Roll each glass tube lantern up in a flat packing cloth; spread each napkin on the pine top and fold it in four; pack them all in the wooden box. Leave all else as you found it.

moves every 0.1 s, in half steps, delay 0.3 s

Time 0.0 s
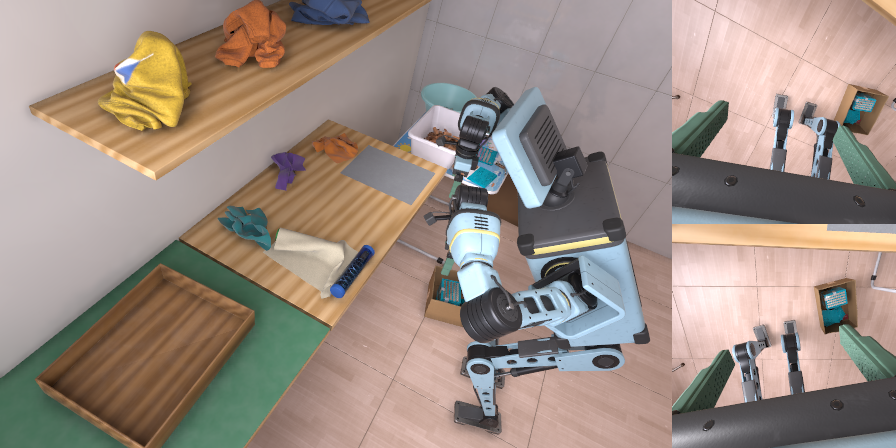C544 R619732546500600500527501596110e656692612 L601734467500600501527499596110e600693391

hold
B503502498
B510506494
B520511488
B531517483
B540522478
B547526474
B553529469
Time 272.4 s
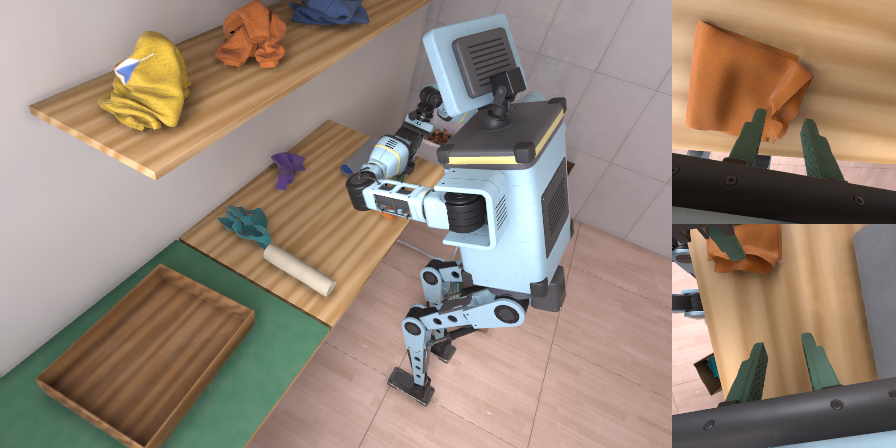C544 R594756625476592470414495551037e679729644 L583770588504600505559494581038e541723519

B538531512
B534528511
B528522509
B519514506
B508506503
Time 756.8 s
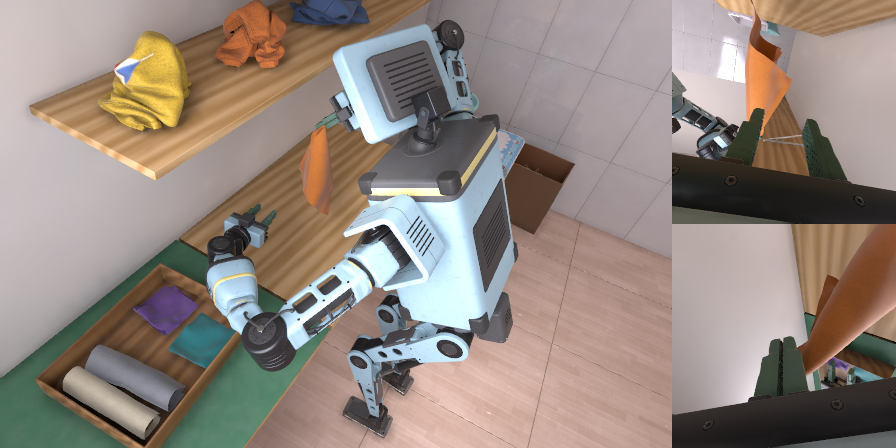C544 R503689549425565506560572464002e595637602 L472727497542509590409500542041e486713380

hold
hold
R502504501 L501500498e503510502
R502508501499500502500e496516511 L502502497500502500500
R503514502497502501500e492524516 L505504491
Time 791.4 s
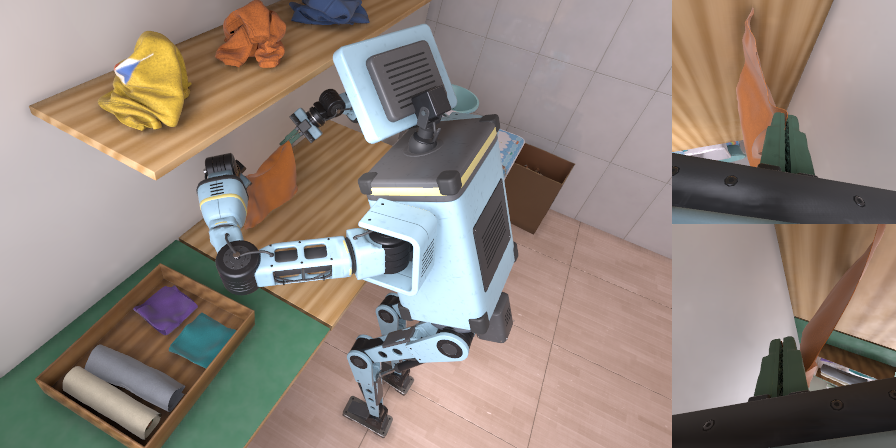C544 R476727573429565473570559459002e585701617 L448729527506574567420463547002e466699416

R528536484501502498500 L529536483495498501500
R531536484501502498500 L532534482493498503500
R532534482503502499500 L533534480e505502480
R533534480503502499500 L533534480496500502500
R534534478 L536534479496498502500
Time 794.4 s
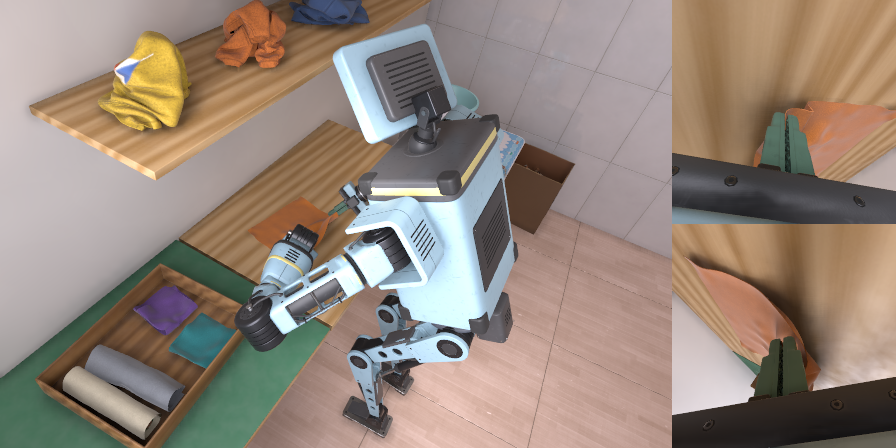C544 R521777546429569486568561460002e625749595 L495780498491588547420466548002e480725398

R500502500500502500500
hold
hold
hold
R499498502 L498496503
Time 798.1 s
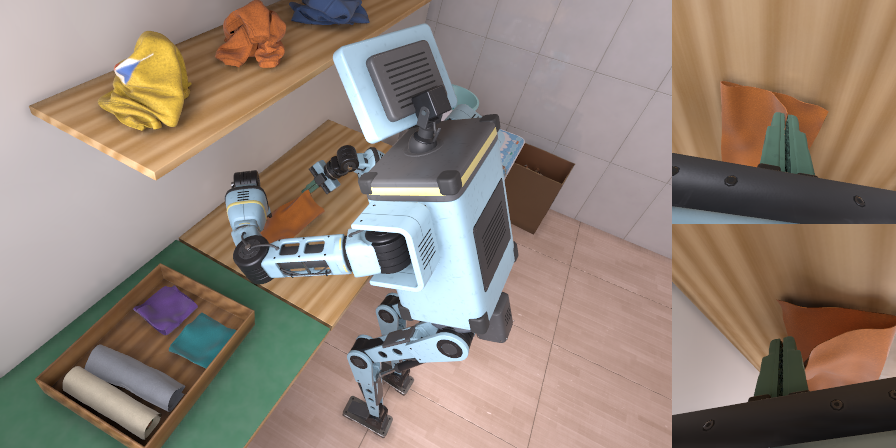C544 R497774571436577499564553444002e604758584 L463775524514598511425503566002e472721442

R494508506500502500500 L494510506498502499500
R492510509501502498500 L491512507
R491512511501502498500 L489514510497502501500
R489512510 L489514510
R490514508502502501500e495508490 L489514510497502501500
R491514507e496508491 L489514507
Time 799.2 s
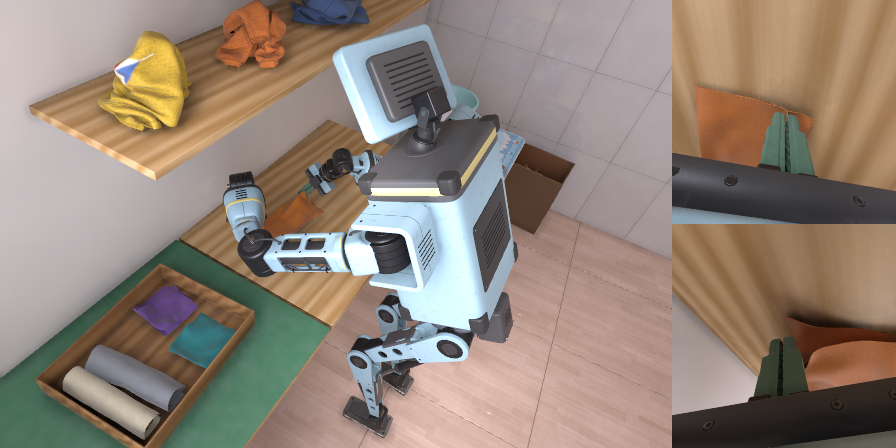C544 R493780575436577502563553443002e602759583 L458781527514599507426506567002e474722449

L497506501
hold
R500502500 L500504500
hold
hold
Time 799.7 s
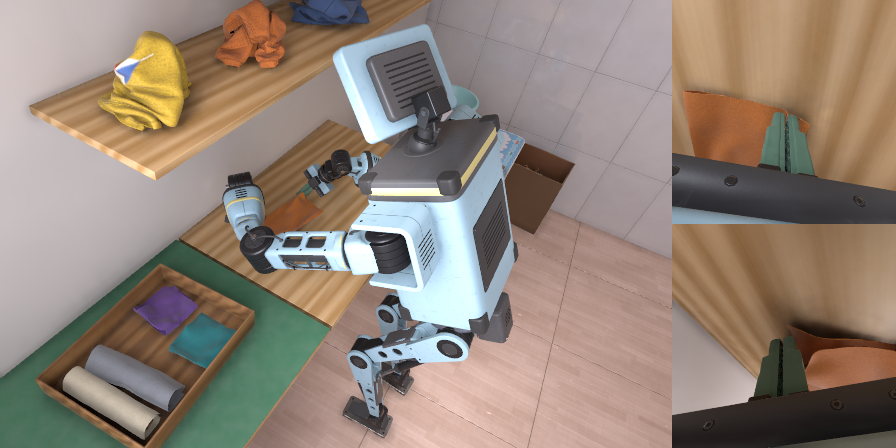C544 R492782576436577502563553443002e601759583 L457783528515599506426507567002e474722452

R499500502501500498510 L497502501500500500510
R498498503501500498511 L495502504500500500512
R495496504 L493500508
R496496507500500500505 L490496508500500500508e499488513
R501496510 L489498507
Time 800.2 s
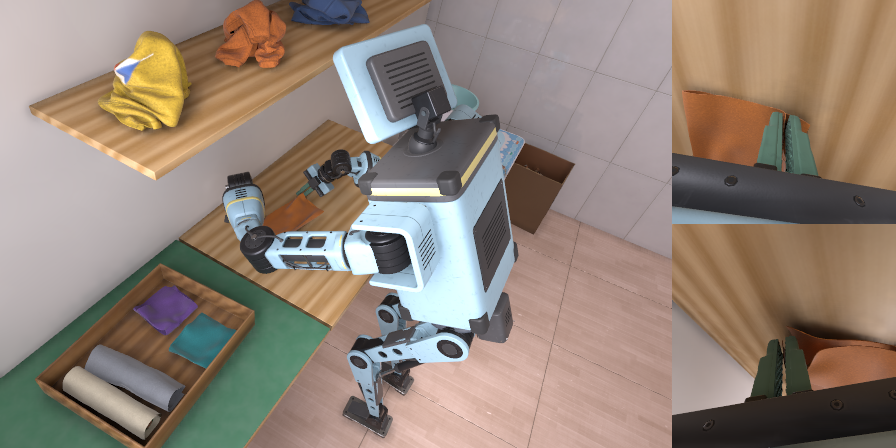C544 R492782576437578502563553444012e601759583 L457783528515599506426507567013e474722452

R504496512 L490500508500500500509
R507498511 L492500509
R509498512499500502503 L492498509499500502504
R512498514 L491498507
R512498514500500500500 L490498508500500500500
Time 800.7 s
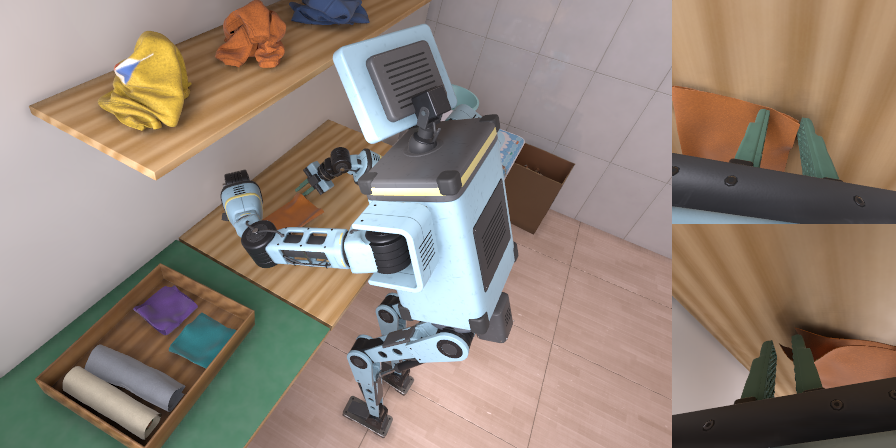C544 R492781578437578502563553444018e601758584 L454783530515599506426507567031e475721455

R511498516 L489498510
R512496514 L490496508
R512490514 L491488507500506500500
R514484515500500500503 L494480506500512500505
R514476515 L498470503500516500500
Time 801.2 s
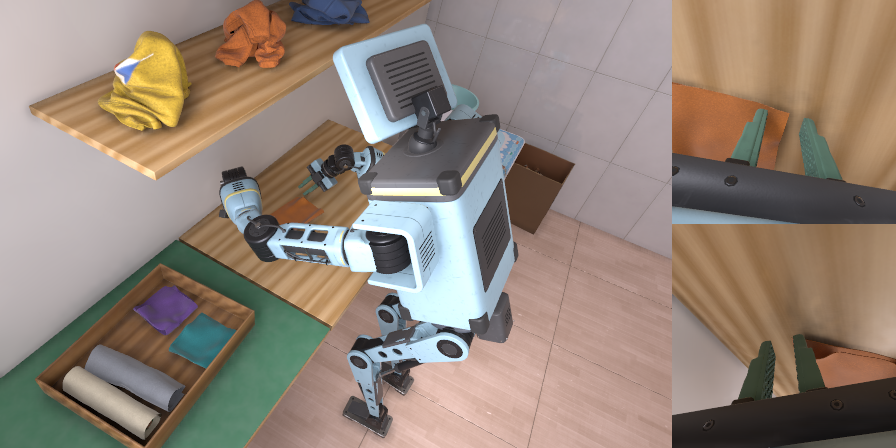C544 R495780582437577502563553443021e605757586 L452783533515599506426507567035e476719459

R512472514 L499464502500522500507
R509470512497498501500 L502464501500524500500
R506474513494496499500 L508470502500526500500
R502480515487492499500 L516482505502530501500
R495488516479490499503 L523492509502532504504
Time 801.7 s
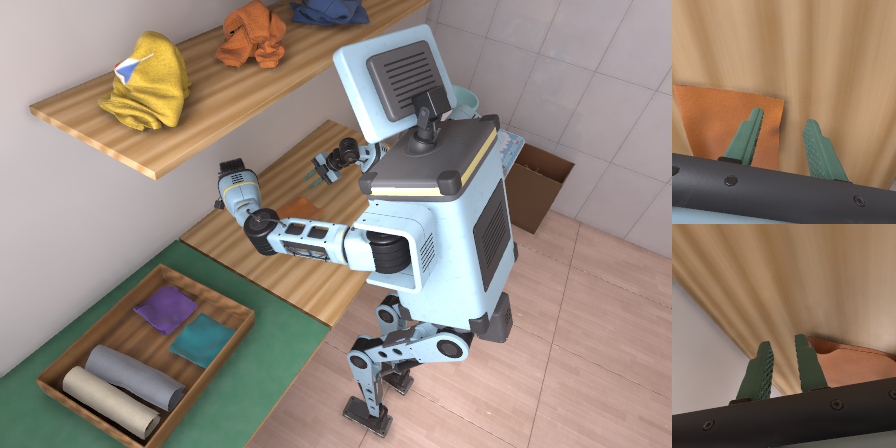C544 R499775586436577502563553443024e608754590 L451775534515599504436507577043e475716462

R491490515477488500500 L527498509502532504500
R492488514477486500500 L529498510501534503500
R493488515475486499500e485490510 L529500510501534503500e501494505
R493488515475486499500e481492505 L528498512502534504505
R493490515477486500500 L529498510503534502500
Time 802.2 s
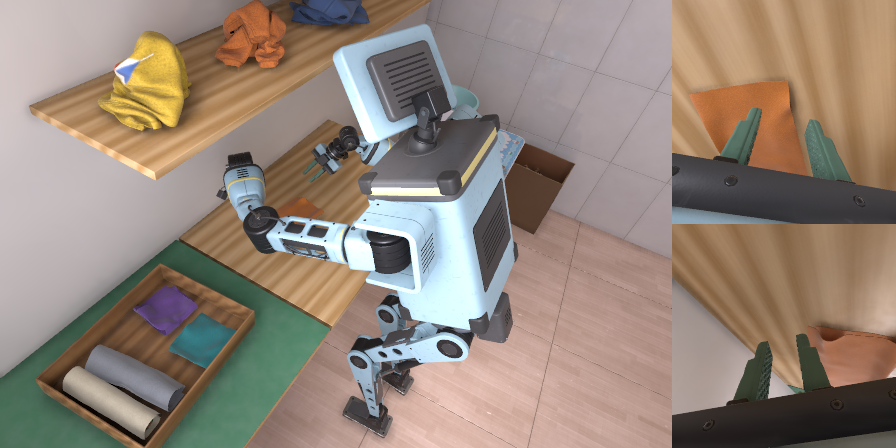C544 R498770590437576484568544441027e607751594 L456772535513599501460504592047e475714462

R492488516477486500500 L529498510503534502500
R492488516475488499500 L529500510501532503500
R493488515475488499503 L528498512501532503504
R493488515477486500500 L528498512502534504500
R492486516477486500500 L526498511502534504503
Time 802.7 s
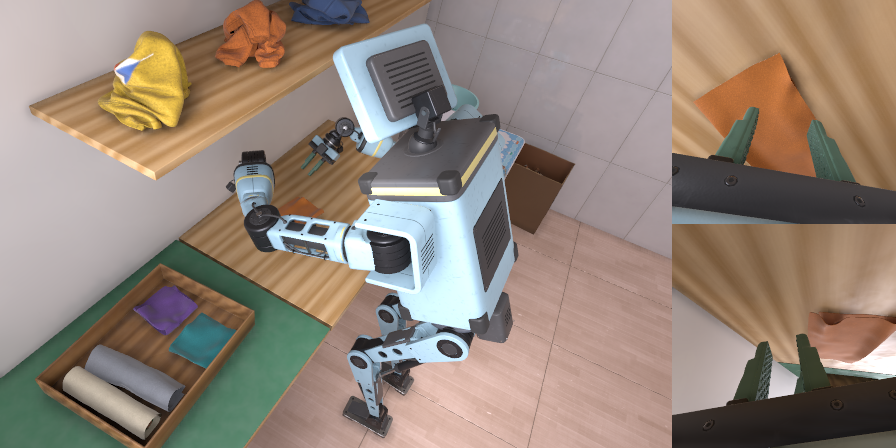C544 R496767594441570459576530442027e602748597 L464772538510600499492501600052e475714463

R493486515477488500500 L527498509502534504500
R493488515477488500500 L529498510502534504500
R494488517477486500500 L528498512502532501500
R494486517475486499500 L528498512502532501504
R492486516475486499500 L528498512502534504500
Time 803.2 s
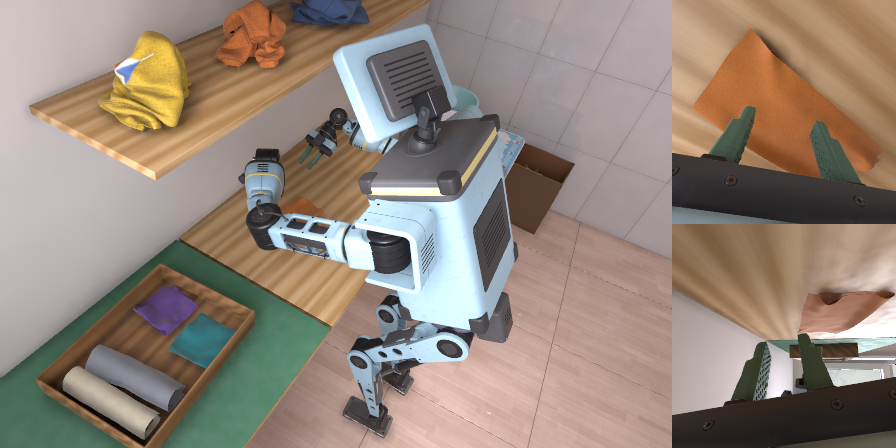C544 R494763598448558438583517446030e593744598 L472771541505600499523500597059e476714465

R492486516477488500503 L528498512502534504500e500492507
R494486517479488499500 L526498511502532504500
R495488516479488499500 L524498510502530504503
R493490515482490499500 L523498509502524501500
R494494510487492499500 L516500505502518501500
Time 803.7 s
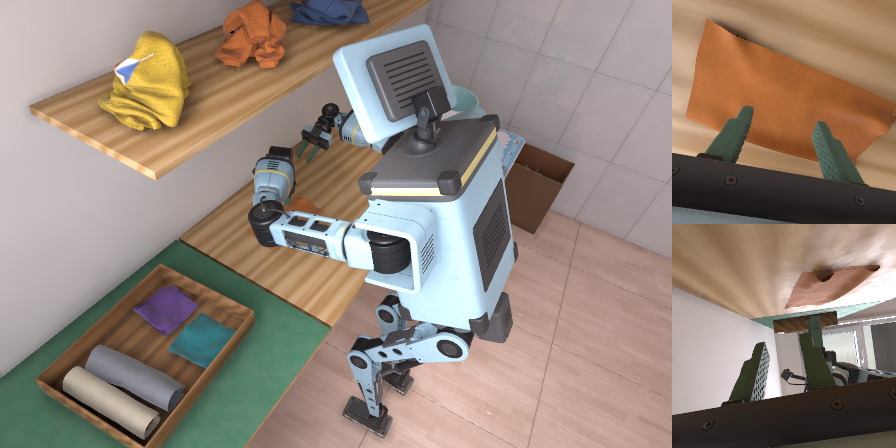C544 R493759603458540419590505456033e576733600 L480771544502600499555500584063e477713467

R499494506491496499500e443430494 L510500503500512500500
R502496501
Re496494500 L502500501
hold
hold
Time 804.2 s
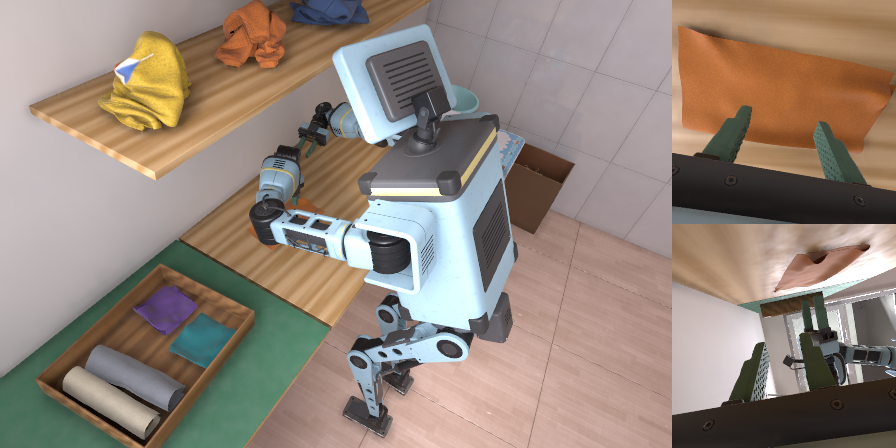C544 R492757606463530412592500461033e562718599 L484770546501600500567500574066e478713468

hold
hold
L500506500
L500512500
L500522500499498502500
L497530501499498502503
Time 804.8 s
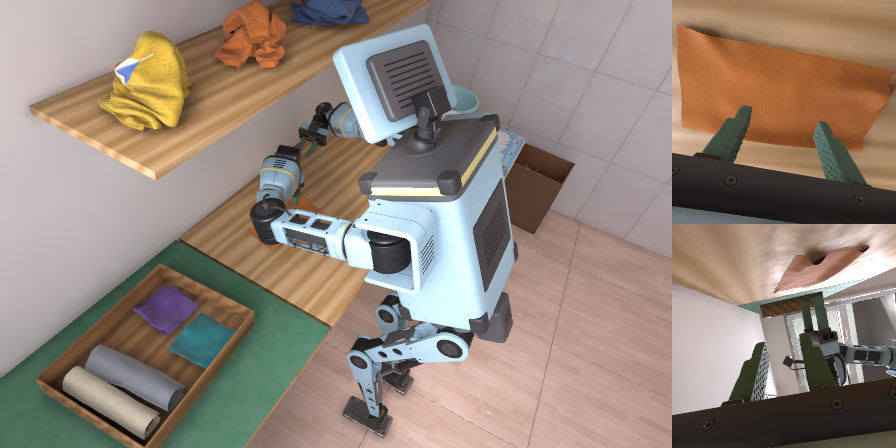C544 R492757606463531412592500461033e561717599 L484770546501600500567500575066e478713469

L497536501500496500500
L497534501
L500530500
L500526500500498500500
L499520502
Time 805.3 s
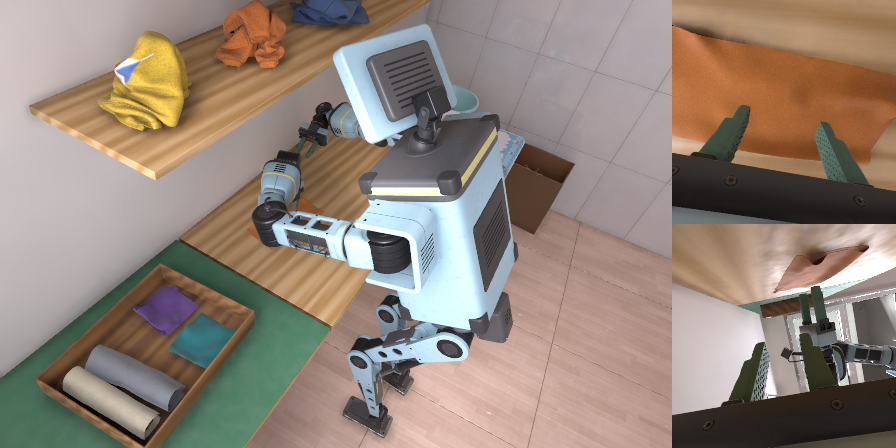C544 R492757606463531412592500461033e562717599 L483777546500600500565500576069e479716469

L500516500
L500514500
L500512500
L500510500
hold
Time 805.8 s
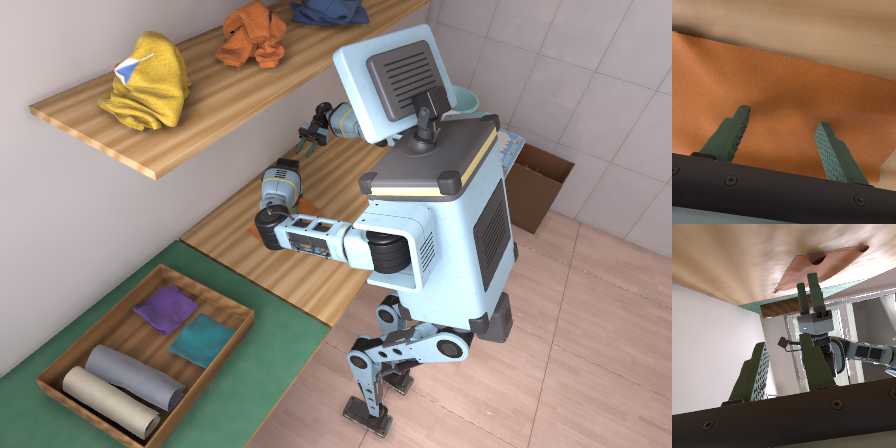C544 R492757606463531412592500461033e562717599 L483784546500600500564500577069e481720470

L500508500500500500497
hold
L499508497
hold
hold
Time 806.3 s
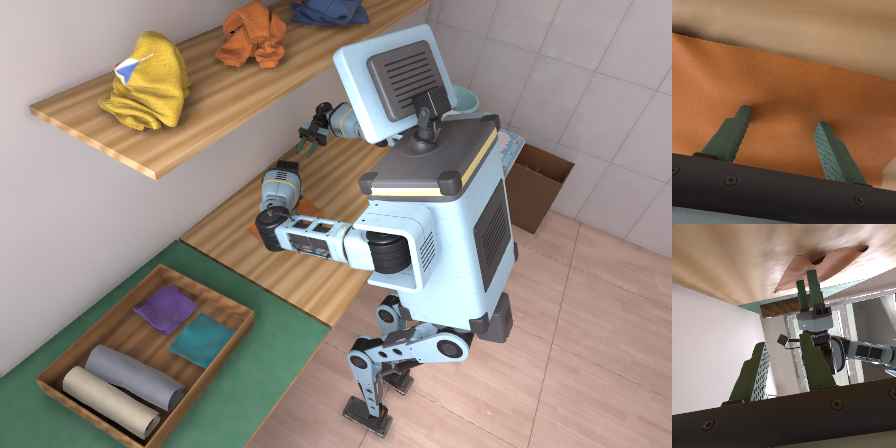C544 R492757606463531412592500461033e562717599 L483785546500600501564499577066e481720469

hold
L499508497497500501496
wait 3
L499508497499500502492
hold
hold
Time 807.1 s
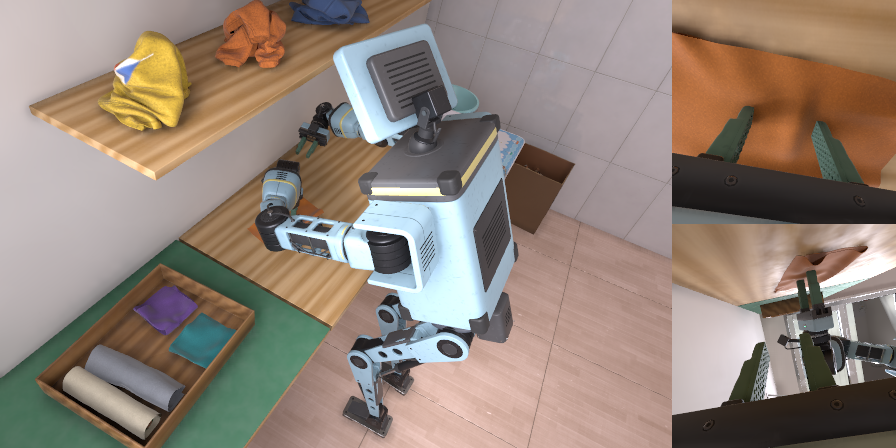C544 R492757606463531412592500461033e562718599 L483785547500600501564499577062e481720470

hold
L499508497498500499495
hold
hold
hold
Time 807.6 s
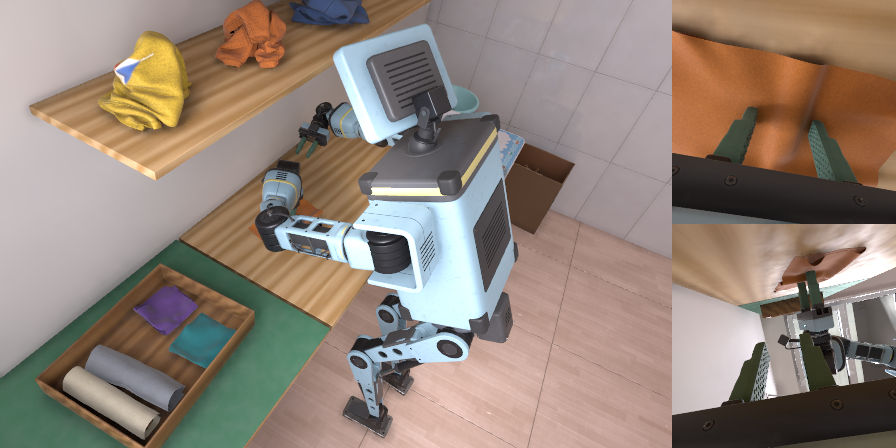C544 R492757606463531412592500461033e562718599 L483785547500600501564499577050e481720469

L499508497497500501493
hold
hold
hold
L498508496498500499494
hold
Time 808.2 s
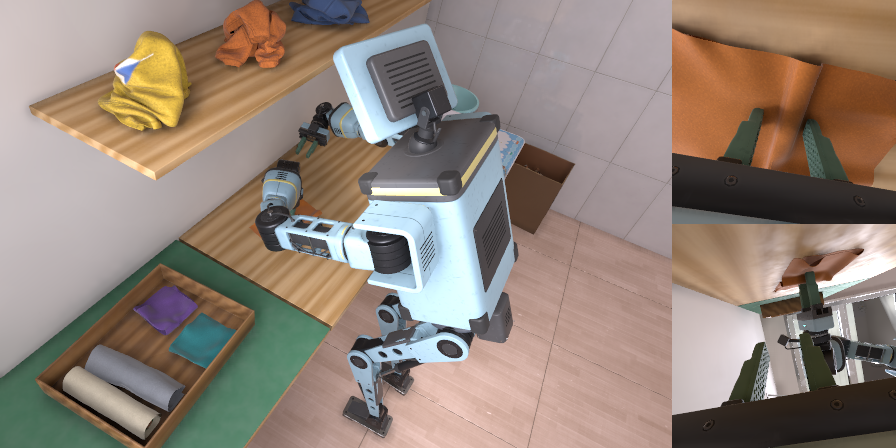C544 R492757606463531412592500461033e562718599 L484785547500600501564500577043e481720470

hold
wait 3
L499508497499500502493
hold
hold
hold
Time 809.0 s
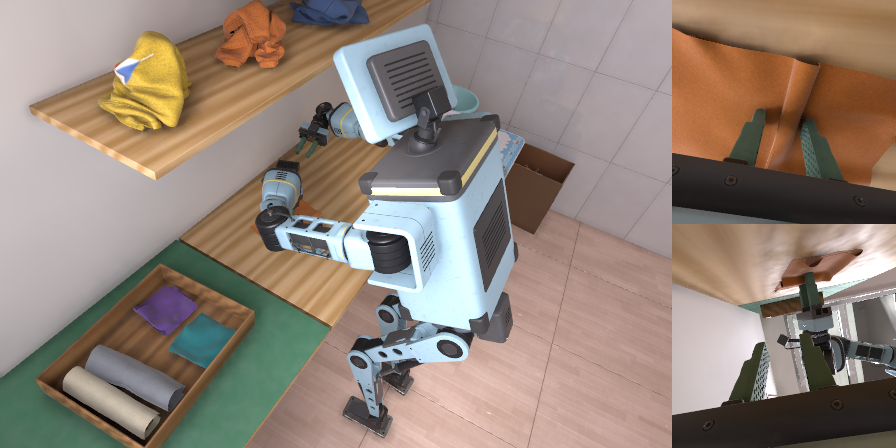C544 R492757606463531412592500461033e562718599 L483785547500600501564499576037e481720470

L498508496498500499494
hold
hold
hold
L499508497497500501493
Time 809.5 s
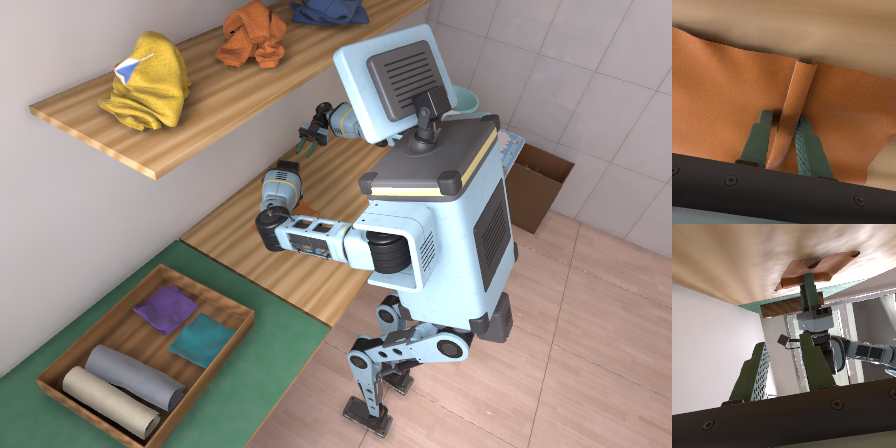C544 R492757606463531412592500461033e562718599 L483785547500600501565499576025e481720469

hold
hold
hold
L499508497500500500494
hold
hold
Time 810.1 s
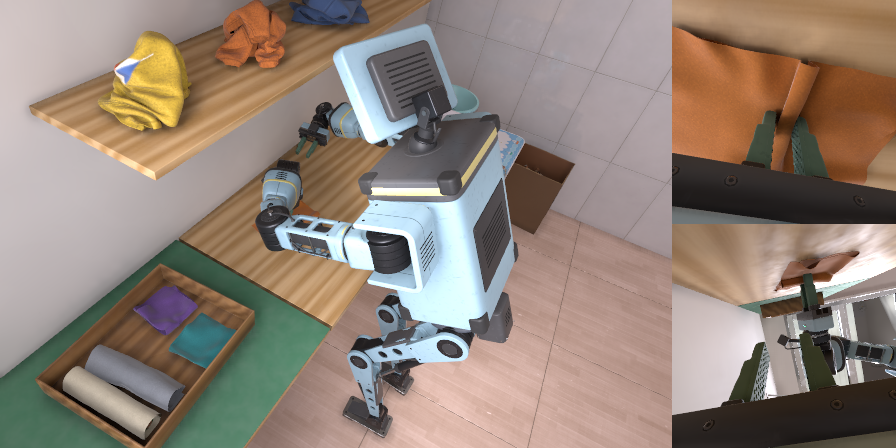C544 R492757606463531412592500461033e562718599 L483785547500600500565500576019e481720470

hold
L499508497498498499493
hold
hold
hold
L499508497499500502494
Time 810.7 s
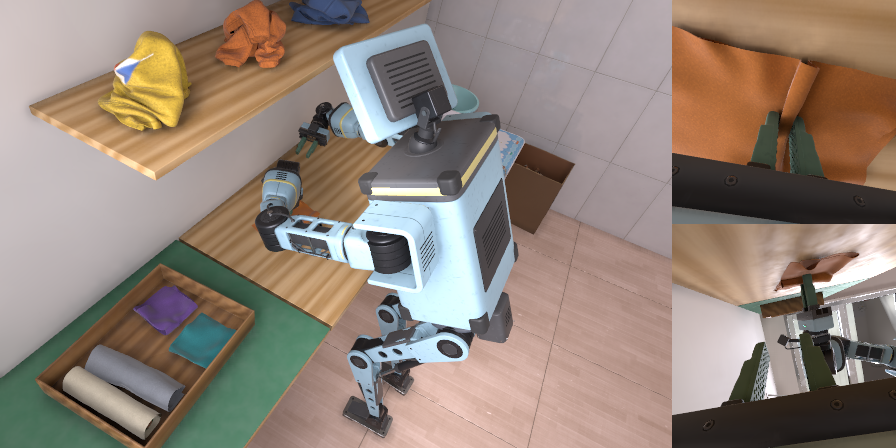C544 R492757606463531412592500461033e562718599 L483785546500600501564500577013e481720469

hold
hold
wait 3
L501508498495500501500
L501506498491500507500
L499506497490500508500e507488520
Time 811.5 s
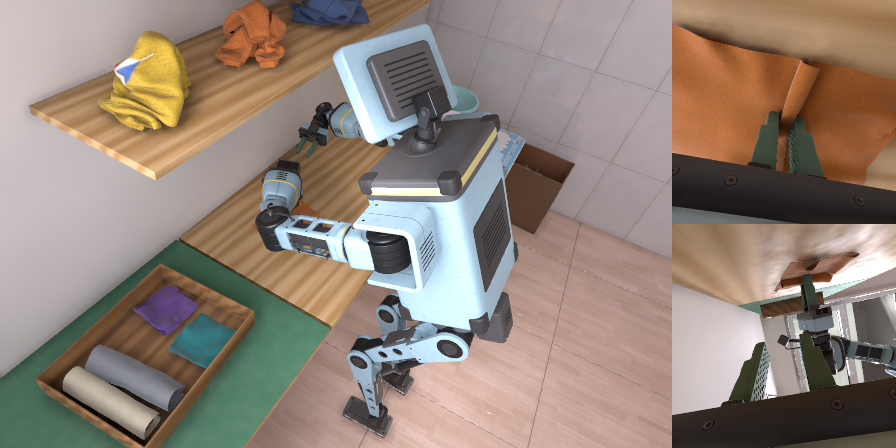C544 R492757606463531412592500461033e562718599 L483785546499600500564500577013e481720470

L499506497491500507510
L498506496493500503507
L497508493497500501506
L495506492
L495508492498500499505
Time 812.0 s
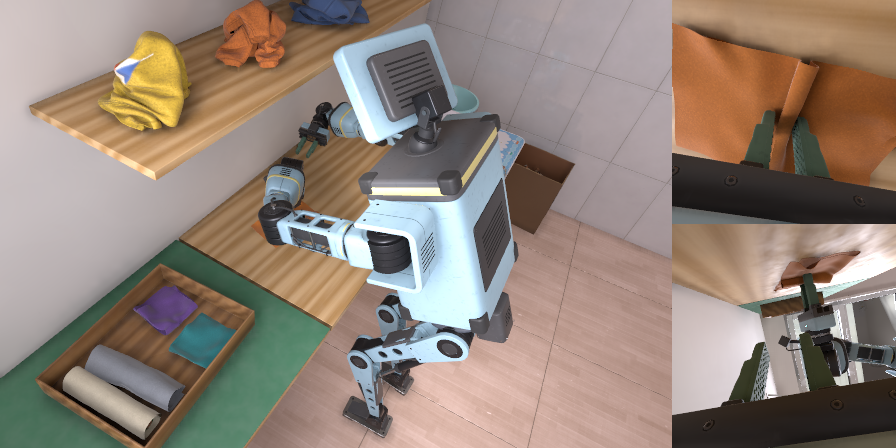C544 R492757606463531412592500461033e561717599 L483784546494600494564508577019e483718473

L495508492
L495508492
hold
hold
hold
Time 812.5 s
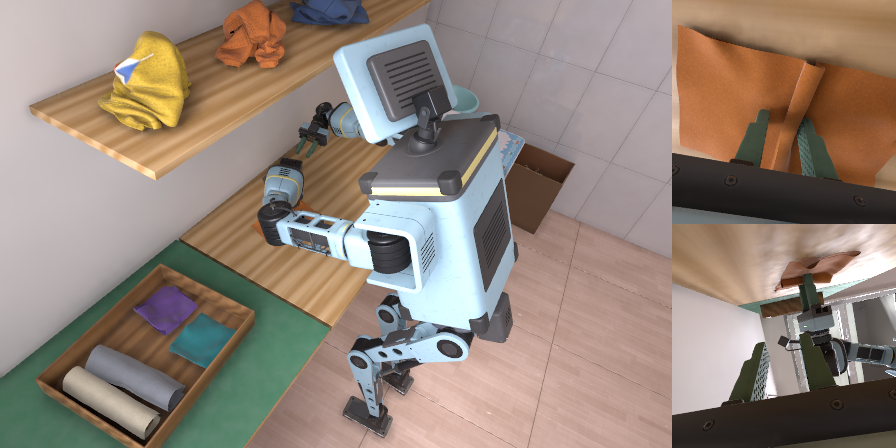C544 R492757606463531412592500461033e561717599 L482784545495600494564508576031e482718472

L498508496504500498500
L498510496508500495500
L499510495507500492500
L499510495507500492494
L501508498
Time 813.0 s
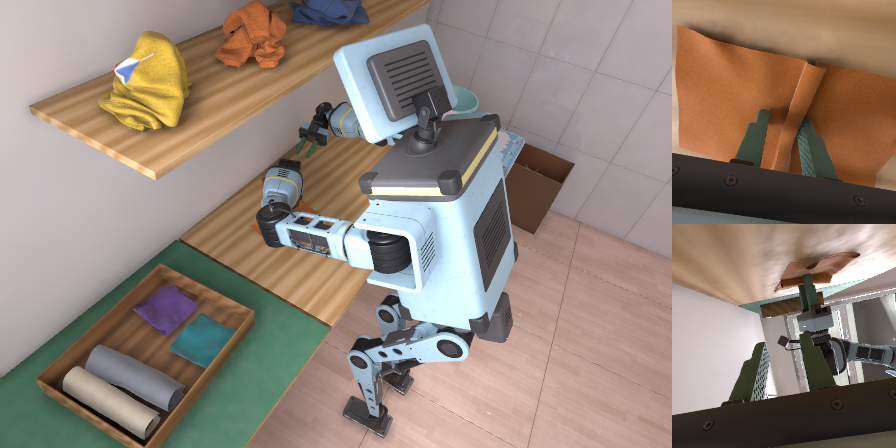C544 R492757606463531412592500461033e561717599 L482784545496600497564505577031e481718471

L502508501501500498490
L503508502
L503508502498500499496
L504508505
L506508506500500500495
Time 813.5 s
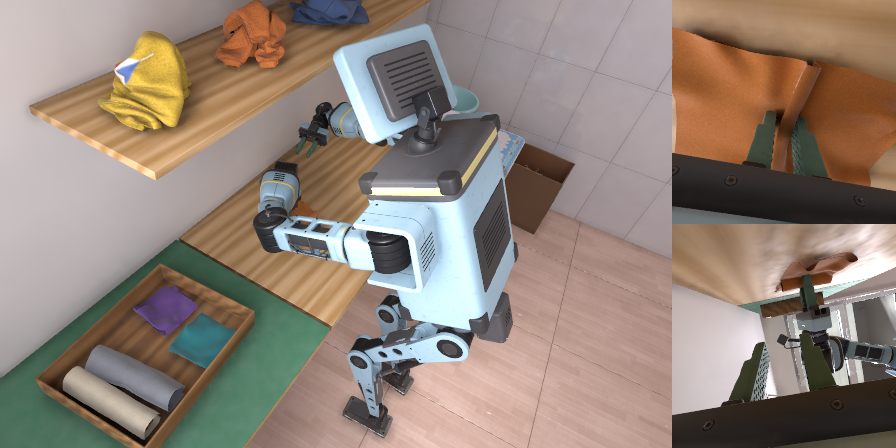C544 R492757606463531412592500461033e561717599 L482785545500600501564499577018e480719468

L506508506
L505508503501500498495
L505508503499500497495
L503508502
L503508502500500500500
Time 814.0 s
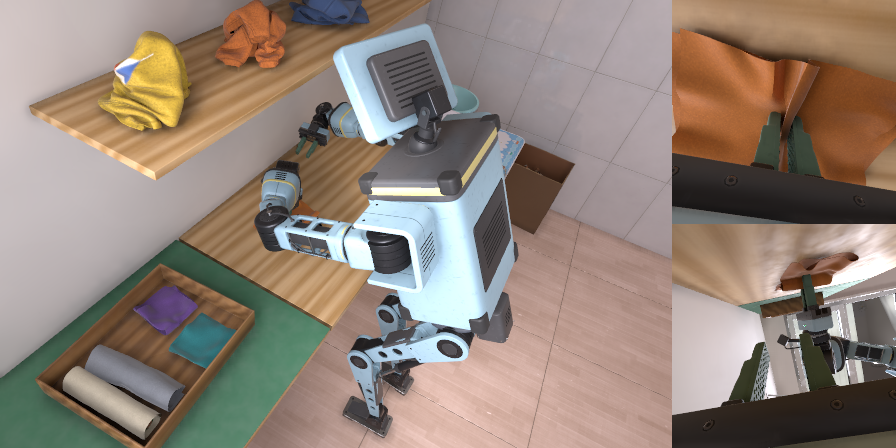C544 R492757606463531412592500461033e561717599 L483785546500600501564499577004e481719469

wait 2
L503506499
L503502499
L500498500
L500492500
L500484500
L500478500
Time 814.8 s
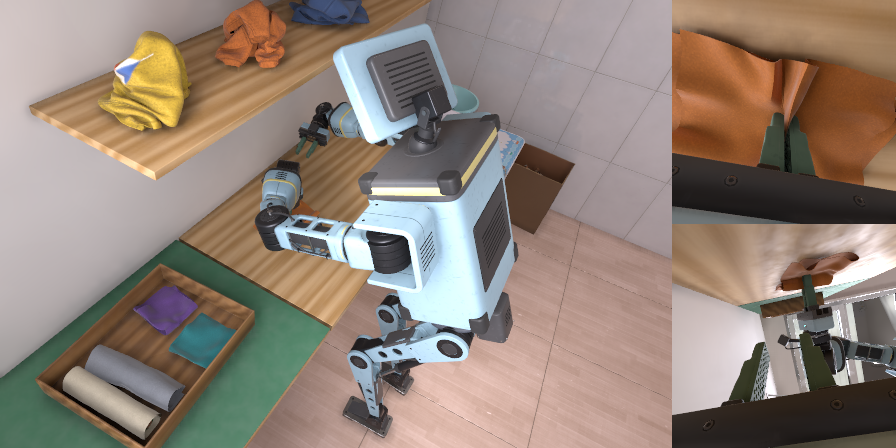C544 R492757606463531412592500461033e561717599 L484785547500600501564499577003e481720469

L499476502
L499476502
L500474500
L500472500
L500474500
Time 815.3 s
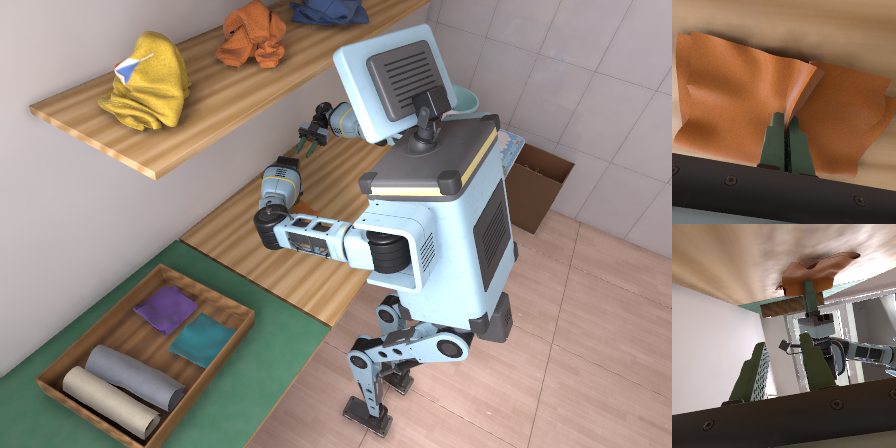C544 R492757606463531412592500461033e561717599 L484780547501600501564499577003e480718469

L500478500
L500484500
L500490500
hold
hold
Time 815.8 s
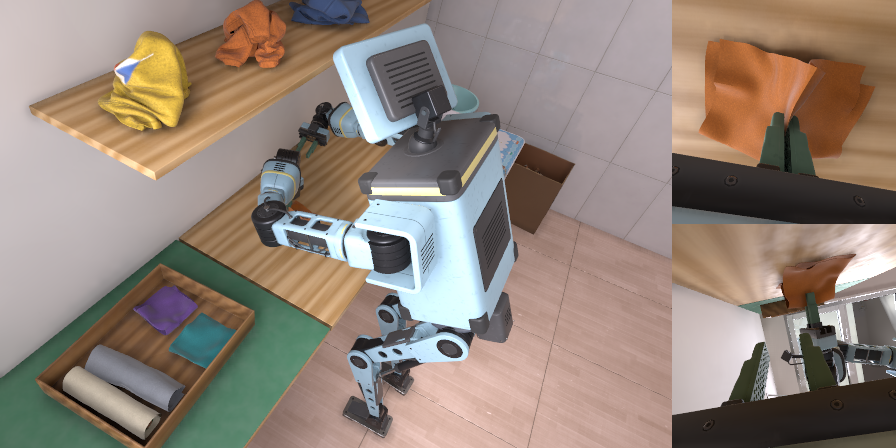C544 R492757606463531412592500461033e561717599 L484774547501600501564499577003e479715469

hold
L500496500
L500492500
L500484500
L500478500e493484500
Re502504501 L500474500e493480500
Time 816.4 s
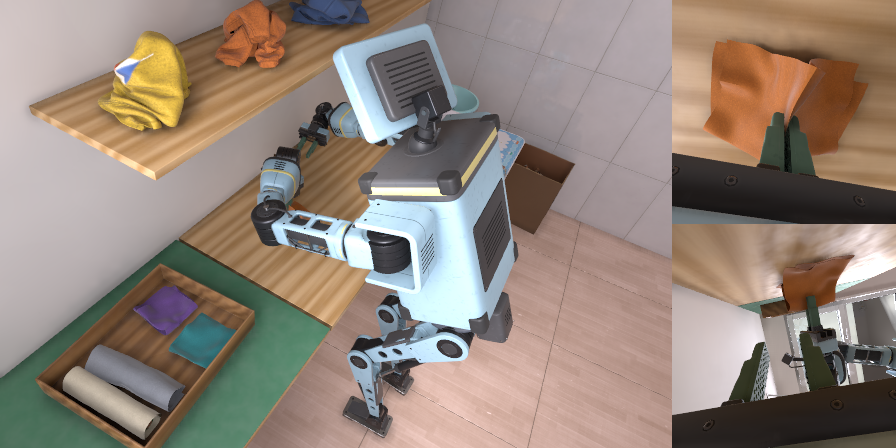C544 R492757606463531412592500461033e561717599 L484772547501600501564499577003e479714469

L500470500
L499468502
R501502498 L500470500
L498468499500498500500
L498468499501496503500
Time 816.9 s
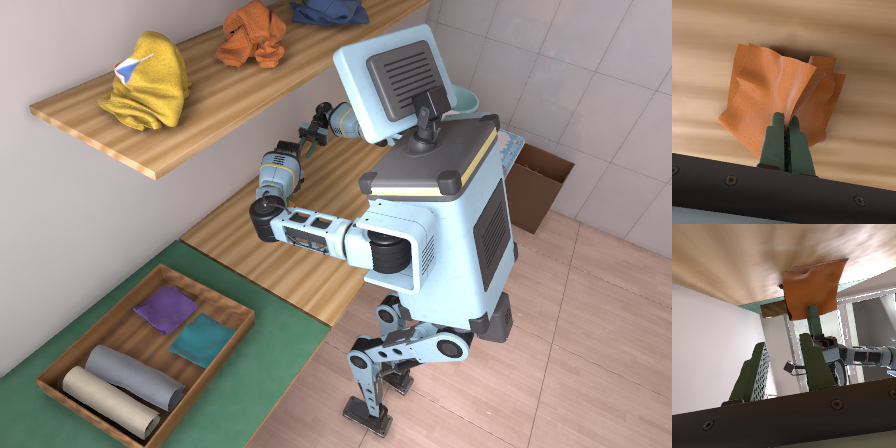C544 R492757606463531412592500461033e561717599 L484766547501600501564499577003e477710469

L499468497501494503500
L499468497501494503500
L498472499501494503500
L498478499501494503500
L499484497
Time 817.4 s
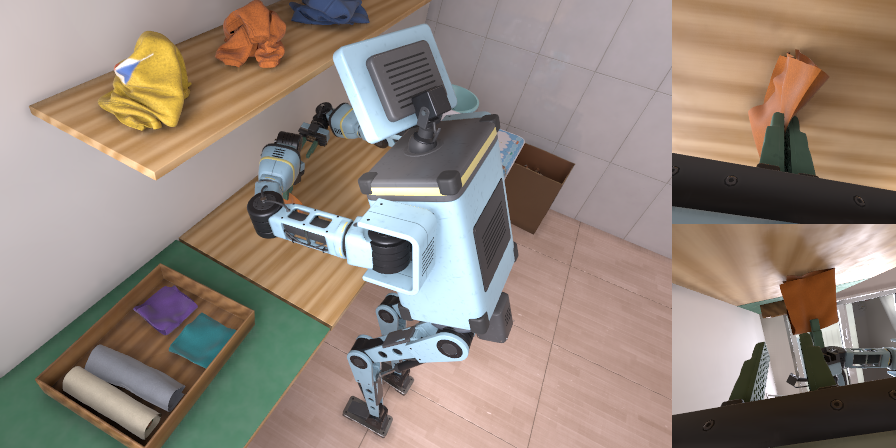C544 R492757606463531412592500461033e562719599 L483757546499600502562499578003e476707469

L498490499499498502500
L500494500
hold
hold
hold
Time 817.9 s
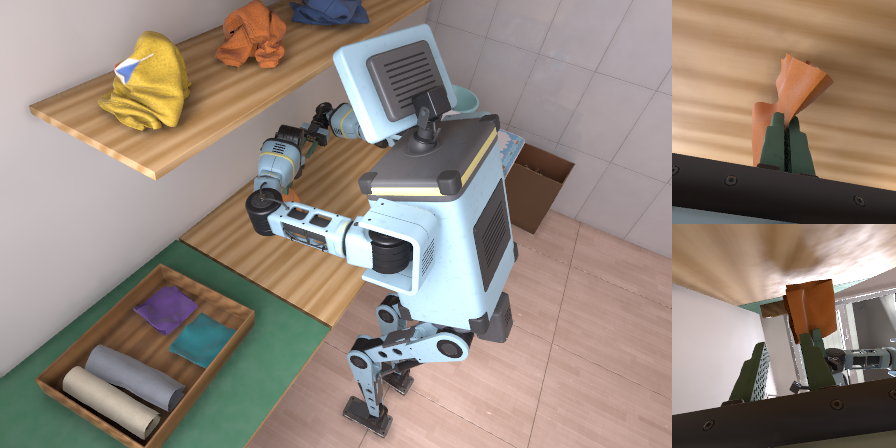C544 R492757606463531412592500461033e563719599 L483752546497600502559500581003e475704468

hold
hold
hold
hold
hold
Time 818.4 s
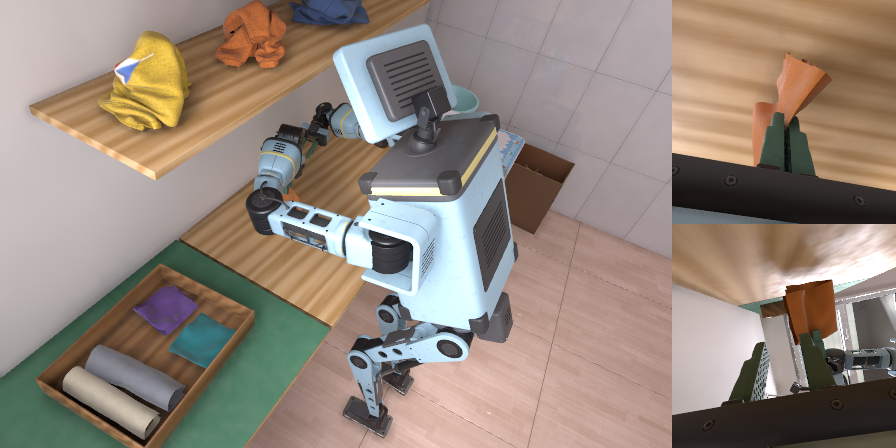C544 R492757606463531412592500461033e563719599 L483751546497600502559500581003e475704469

hold
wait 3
R500500500503500499500 L498498496502498501500
R503498499504502498503 L493494491502494501500
R508494498507504497500 L488490486502490501500
R513490494508506495503 L485486482502486501500
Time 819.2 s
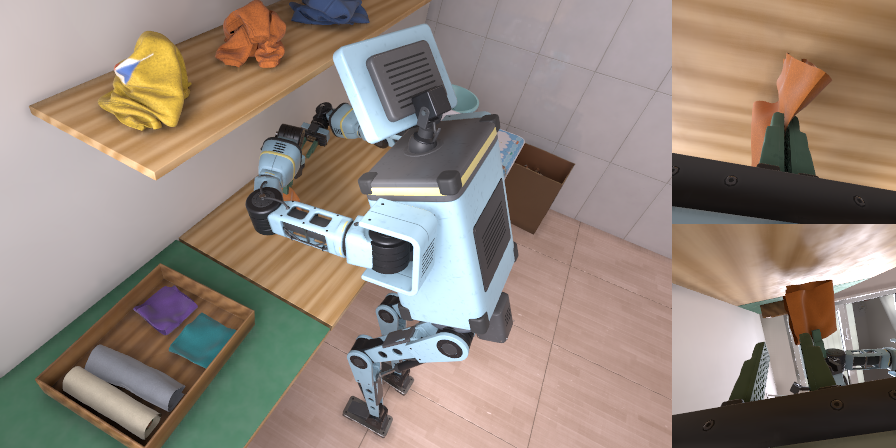C544 R492757606463531413592500461033e563720599 L483751546497600502559500581003e475704468

R517486491510508495500 L481480477502482501500
R520484491513508494505 L476478469502478501500e484486469
R522482490516510493500e560530513 L472474465502474501500
R523480488517510491504 L469472463502472501500
R526480488517510491500 L466472459503472502500
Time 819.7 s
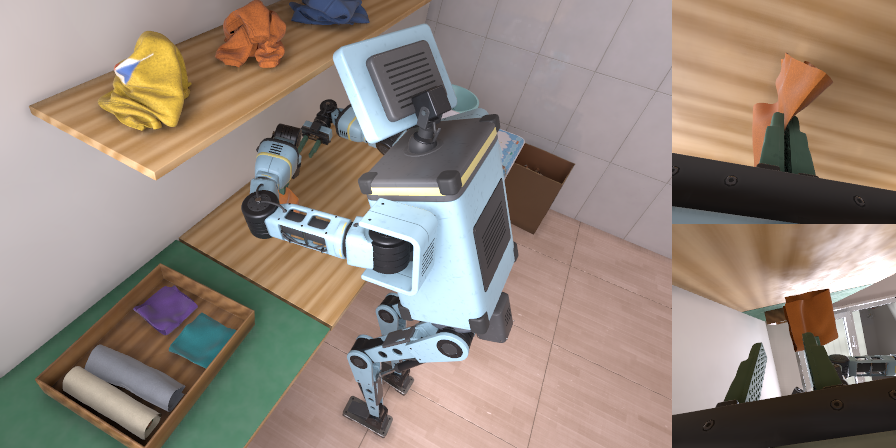C544 R494755604460538416590499457039e575731600 L480748542496600503550500587003e473703464

R526482488516510493504 L466476456503472502500
R526484488519508492500 L462478454503472502500
R527484486519506492503 L462482451503474502500
R529488487517504494500 L458488446503474502500
R529490487519504495503 L456492445504474500500
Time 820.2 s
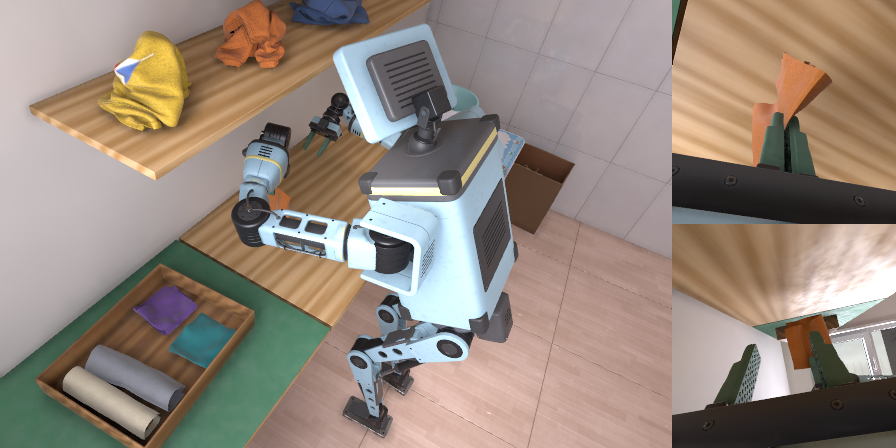C544 R501750602456554428586500448052e590737603 L471741531494600505526497596003e468700453

R530490485519502495500 L453494442504474500500e492496439
R531490484519500495504 L453496439503476502500e494494436
R532492486519500495500 L453496442503476502500e497496440
R532490486522502495503 L453496442504476500500
R532490486522502495500 L452496441504476500500
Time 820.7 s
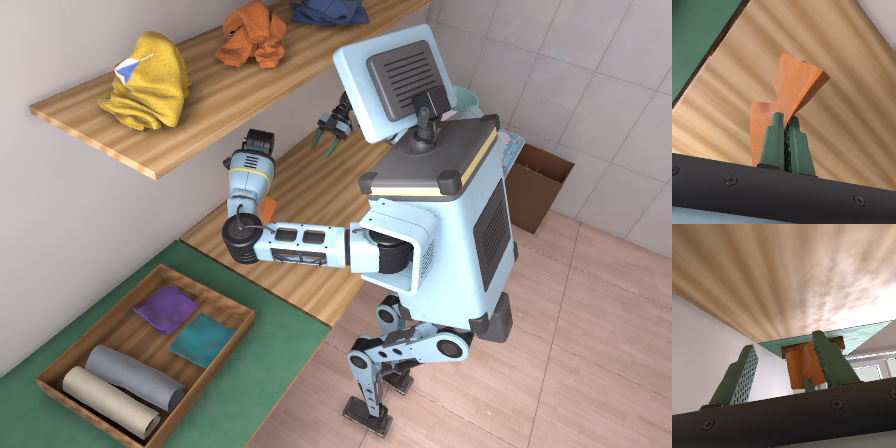C544 R509747598457568441583505445058e600737606 L460738517491599507502493600003e465700437

R532490486519500495503 L453496439504476500500
R533492485519500495500 L453498439504476500500
R532490486519502495503 L452498441503476502500
R532490486519502495500 L452498441503476502500
R532490486520500493503 L452496441503476502500e510492452
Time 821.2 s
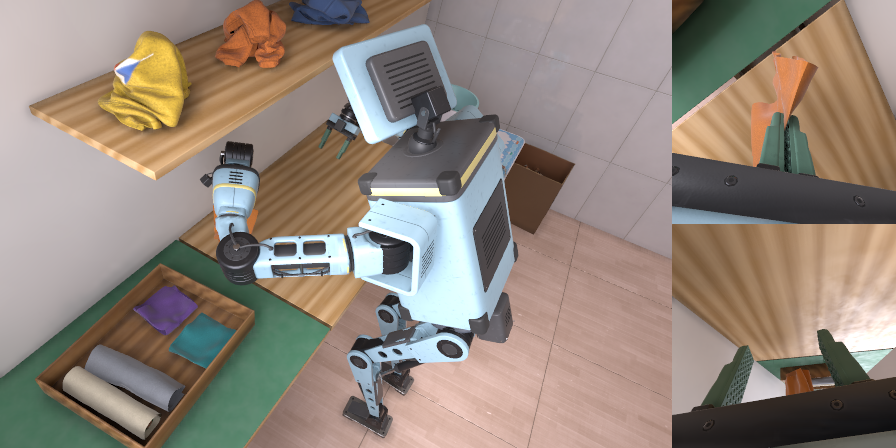C544 R517744594460580456583512446068e608735608 L446737501489599509479489597003e465699421

R532490486520500493500 L453496439504476500500e511490455
R532488486519502495503 L453496439504474500500e511492458
R529490487519502495500 L453498442503476502500
R528490489519502495500e509480512 L453498442503478502500
R524492491516500496500e511474513 L456498445504478500500
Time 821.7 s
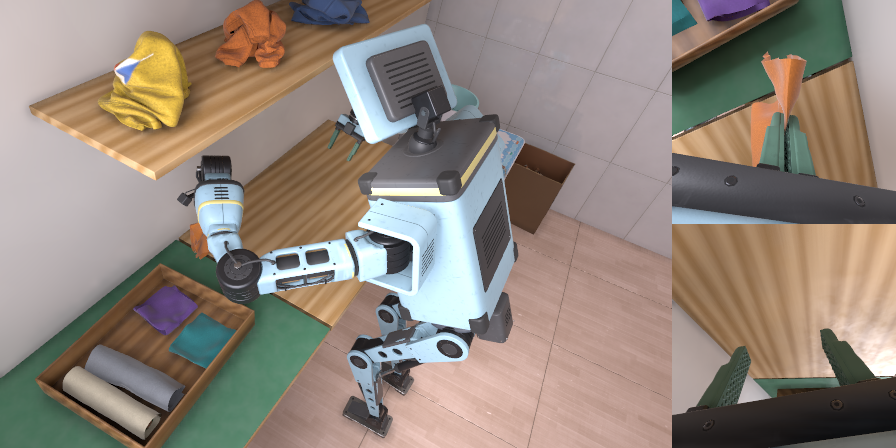C544 R526741590463589473583518447074e613731611 L433736485486598510458485590003e468698408

R520494491511500497503e509474512 L458498446504480500500
R514494492508500498500 L460500450503482502500
R512496496507500497500 L462502451503484502500
Re501490503 L462502454503486502500
R501500498503500499500 L463502457502488501500
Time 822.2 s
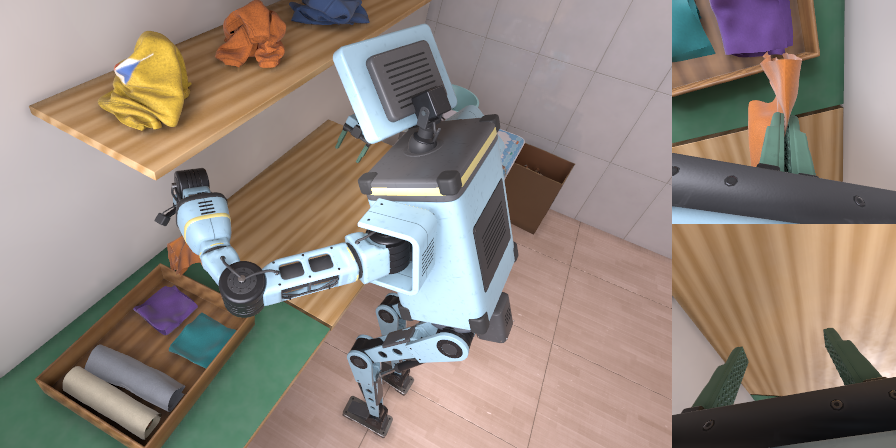C544 R533739587466593488583523449080e616725614 L421735469483598511440481578003e471697400

R501500498e504490505 L465504458502488501500
L466504459503488499500
L466504459503488499500
L465504461502490501500
L465504458502490501500
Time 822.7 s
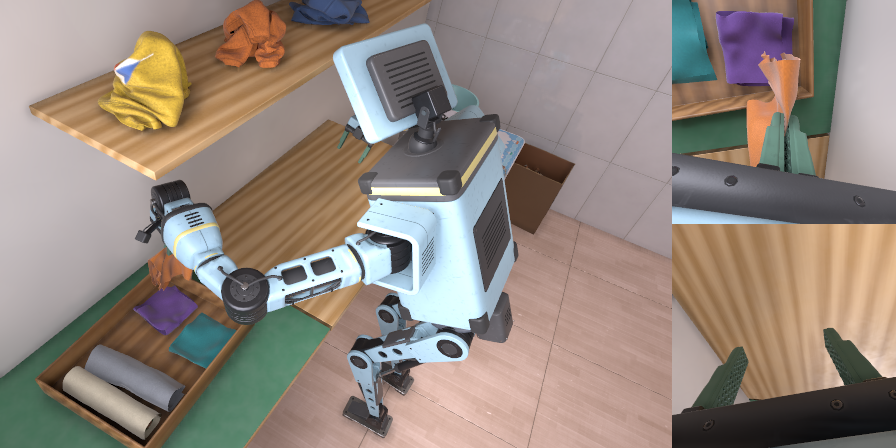C544 R534738586467594492583524450080e616723615 L410736457481597511431478569003e473697395

L466502459502488501500
L466502459502488501500
L466504459502488501500
L466504459503488502500
L466504459503490502500e496492502
